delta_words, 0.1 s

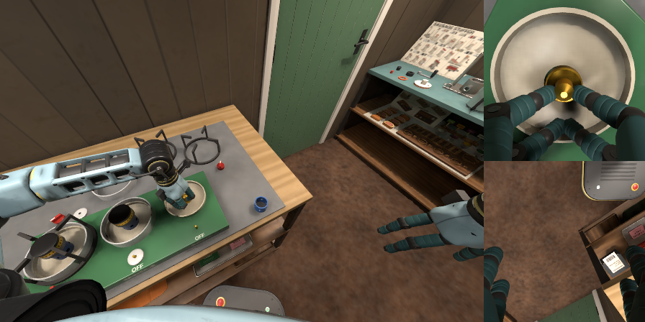R 371 393 105, 0 100 -1, -99 0 11, 112, tips 19 -66 131, 19 66 131, -19 66 131, -19 -66 131. L -203 542 275, 0 100 0, 90 0 -43, 11, tips 19 13 130, 19 -14 130, -19 -5 130, -19 5 130. Base. Camera 612, 0 77 64, 100 0 0

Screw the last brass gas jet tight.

R right 0i500500500m500500500r500500500 L left 6 away 7 cw 26 close 11t499488495i501521490m500518489r500482489 B500500500
